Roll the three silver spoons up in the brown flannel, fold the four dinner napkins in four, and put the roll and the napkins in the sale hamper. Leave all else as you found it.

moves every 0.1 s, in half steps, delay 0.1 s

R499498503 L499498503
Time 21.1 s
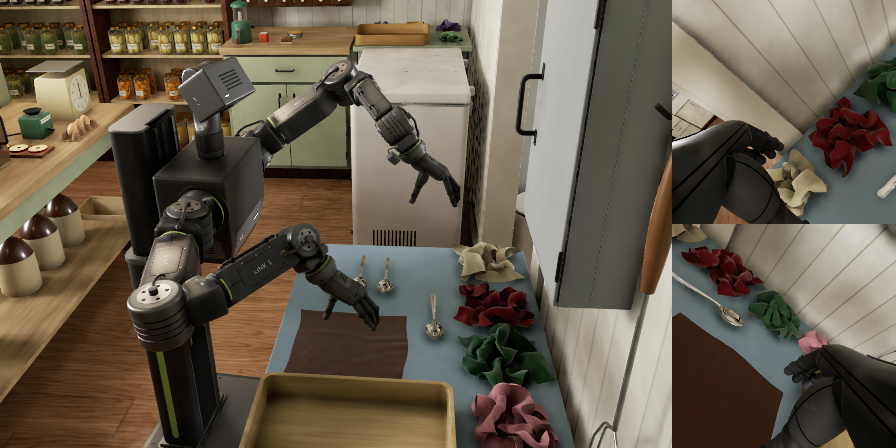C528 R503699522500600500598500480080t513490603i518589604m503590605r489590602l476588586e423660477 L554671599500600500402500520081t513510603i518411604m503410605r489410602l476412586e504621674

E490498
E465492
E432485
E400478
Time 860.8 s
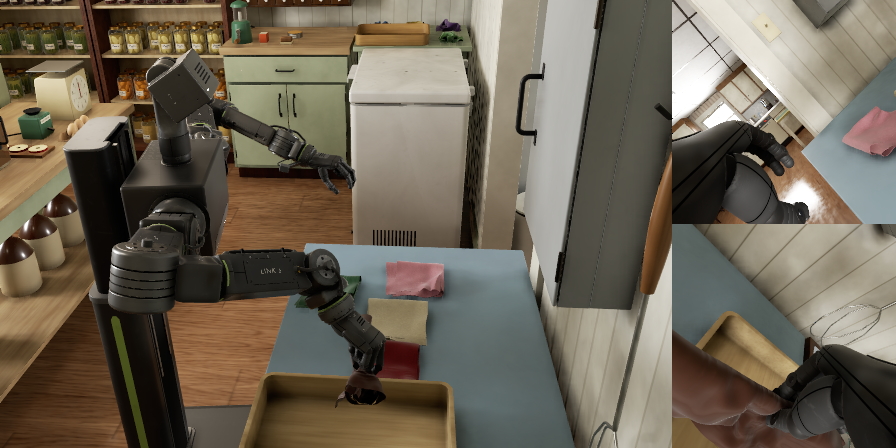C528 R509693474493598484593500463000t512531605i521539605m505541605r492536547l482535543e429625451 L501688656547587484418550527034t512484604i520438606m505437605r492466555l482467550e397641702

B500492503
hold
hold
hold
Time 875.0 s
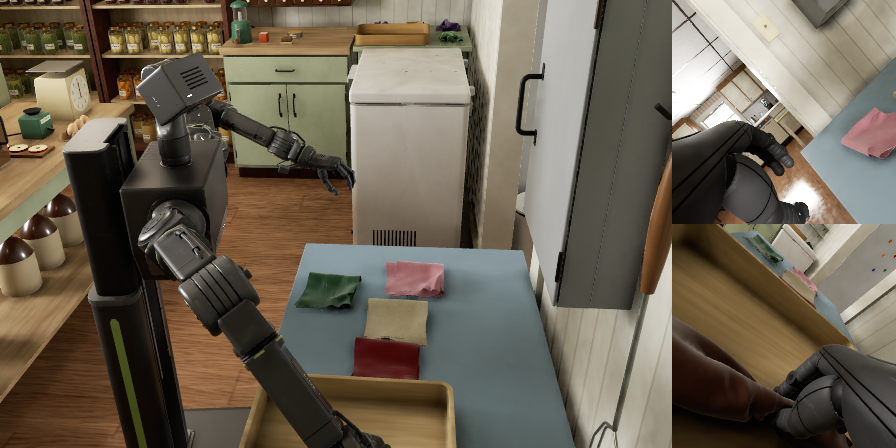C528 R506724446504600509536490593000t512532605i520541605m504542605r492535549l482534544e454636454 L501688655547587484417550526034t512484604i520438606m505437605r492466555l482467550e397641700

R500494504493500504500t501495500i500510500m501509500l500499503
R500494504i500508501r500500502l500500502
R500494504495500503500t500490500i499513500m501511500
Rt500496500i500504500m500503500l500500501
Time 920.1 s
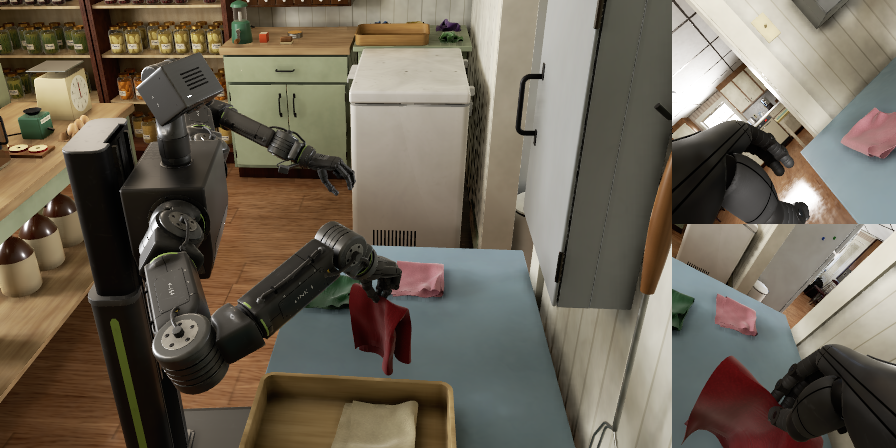C528 R516678510507600507570490570000t513534603i519547605m505547604r491536547l481536543e442658448 L501688655547587484417550526034t512484604i520438606m505437605r492466555l482467550e397642700

R472478449497538504500
R472484449497540504500
R471488447497540504500
R466494443497540504500
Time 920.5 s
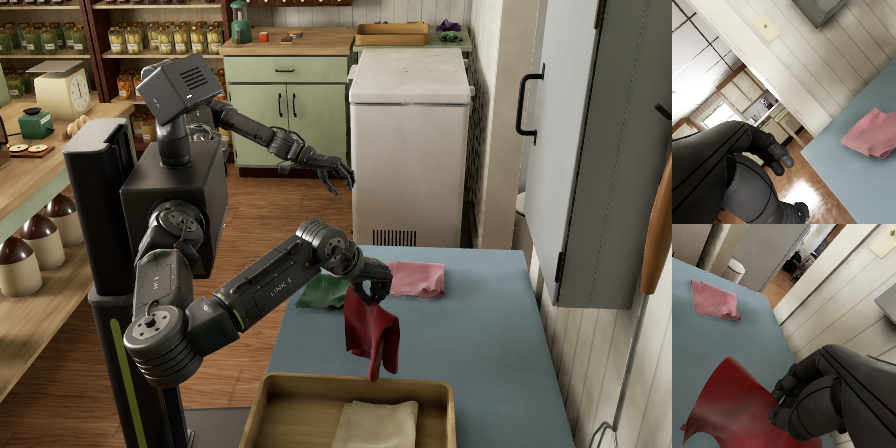C528 R512674503506600505583492555000t513534603i519547605m505547604r491536547l481536543e433652445 L501688655547587484417550526034t512484604i520438606m505437605r492466555l482467550e397642700

R463498436497540504500
R457504428496542506500
R454506423496544506500e414450503
R450508420497546508500
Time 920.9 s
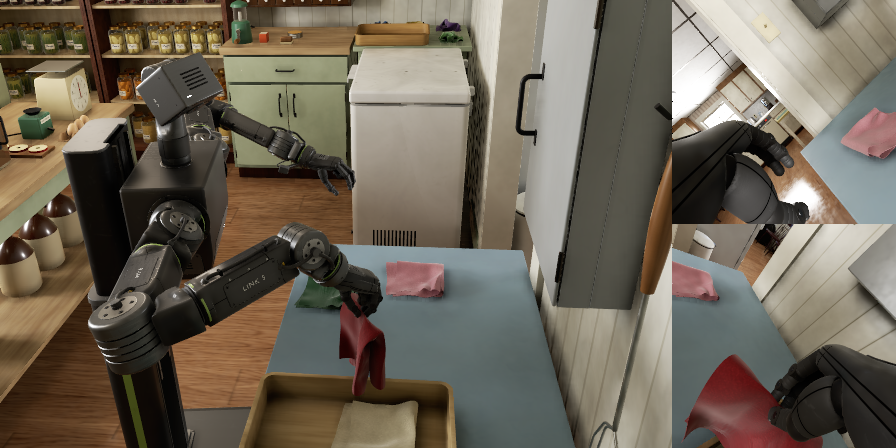C528 R507674493505600502593495536000t513534603i519547605m505547604r491536547l481536543e422645444 L501688655547587484417550526034t512484604i520438606m505437605r492466555l482467550e397642700

R451510422497544508500
R454512427498542510500
R460514435498540510500
R469516448498536510500
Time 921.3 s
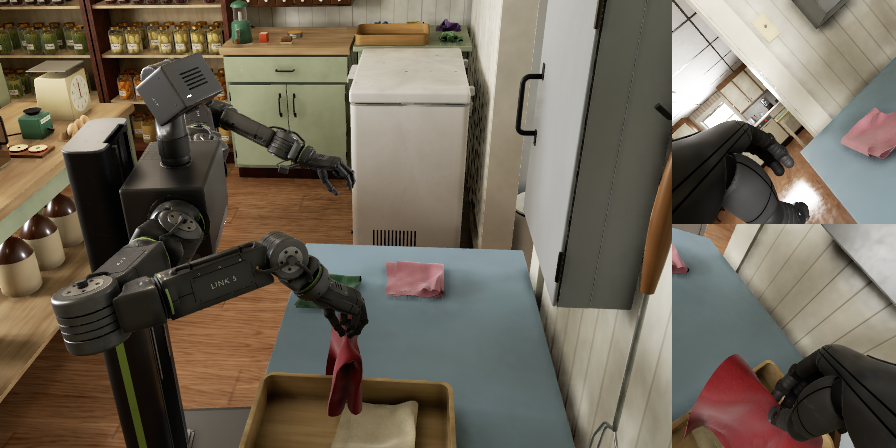C528 R500676481501600501599499513000t513534603i519547605m505547604r491536547l481536543e409638446 L501688655547587484417550526034t512484604i520438606m505437605r492466555l482467550e397642700

R479518463498530510500
R490522480498524510500
R497528490500520509500
R503536496500518509500
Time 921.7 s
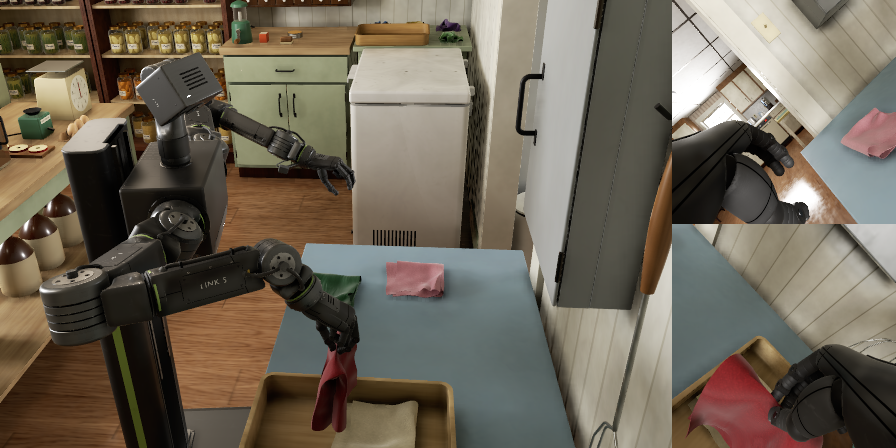C528 R496679475496600500600504497000t513534603i519547605m505547604r491536547l481536543e405635447 L501688655547587484417550526034t512484604i520438606m505437605r492466555l482467550e397642700

R504538498500516509500
R506536499500512509500
R504528500501508506500
R503518501500506504500
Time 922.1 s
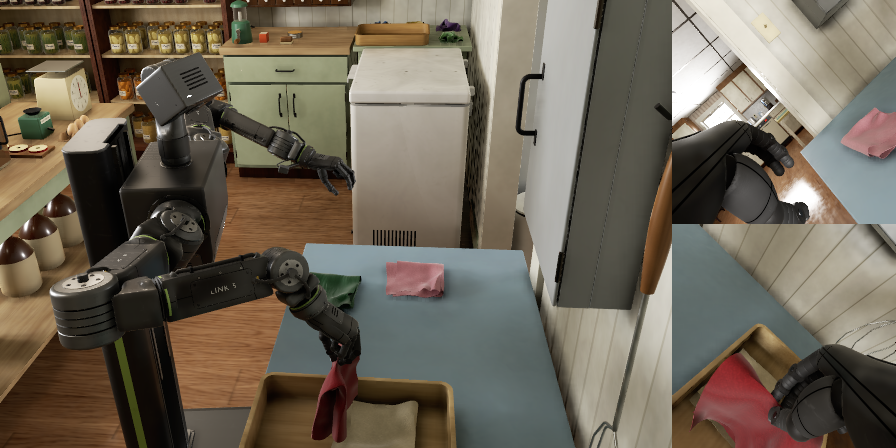C528 R497685475491600501599509489000t513534603i519547605m505547604r491536547l481536543e408636446 L501688655547587484417550526034t512484604i520438606m505437605r492466555l482467550e397642700

hold
hold
hold
hold
hold
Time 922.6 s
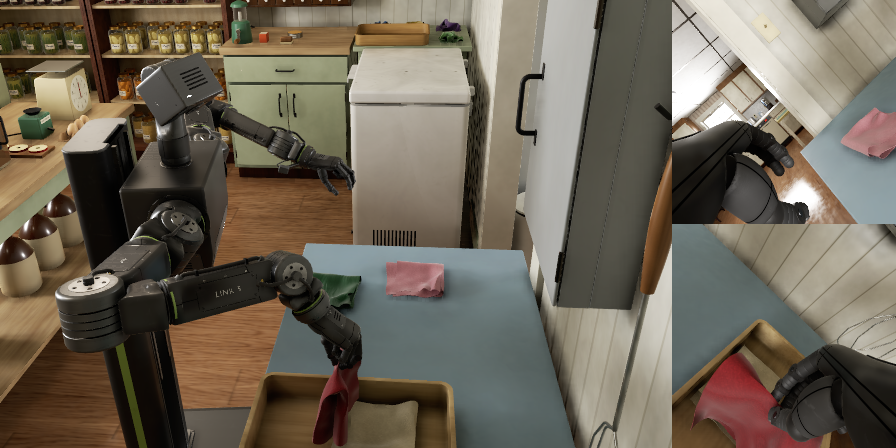C528 R497686475490599502599511487000t513534603i519547605m505547604r491536547l481536543e410637446 L501688655547587484417550526034t512484604i520438606m505437605r492466555l482467550e397642700

hold
hold
hold
hold
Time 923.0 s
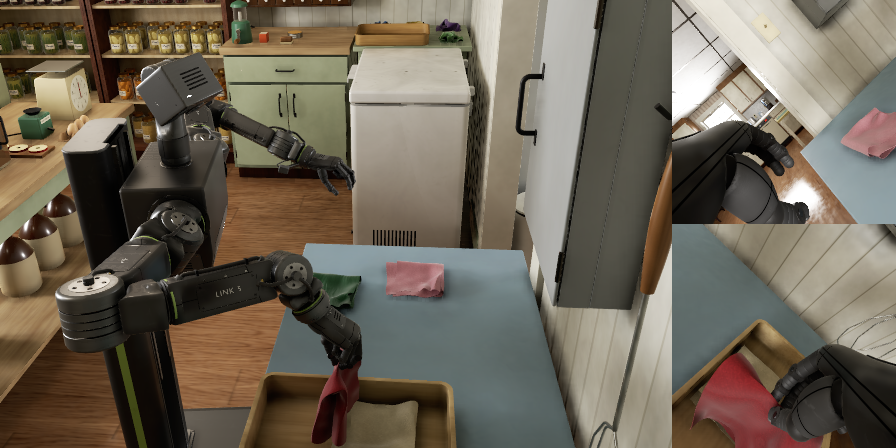C528 R497687475490599501599511487000t513534603i519547605m505547604r491536547l481536543e410637446 L501688655547587484417550526034t512484604i520438606m505437605r492466555l482467550e397642700

R491500500501498502500
R483500502502498504500
R475504504501496506500
R469506505502496508500
R467508506501496511500
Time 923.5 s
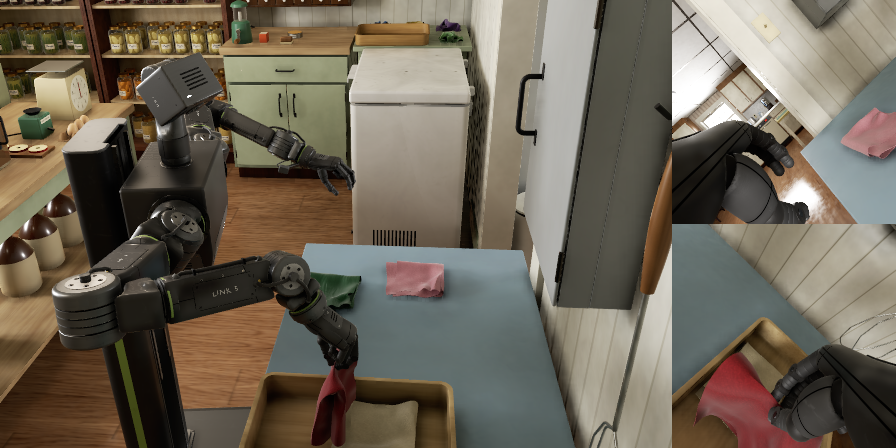C528 R495687475488599502599513489000t513534603i519547605m505547604r491536547l481536543e409636446 L501688655547587484417550526034t512484604i520438606m505437605r492466555l482467550e397642700

R469510505501496511500
R475512504501498511500
R481514503501498511500
R492518502501498511500
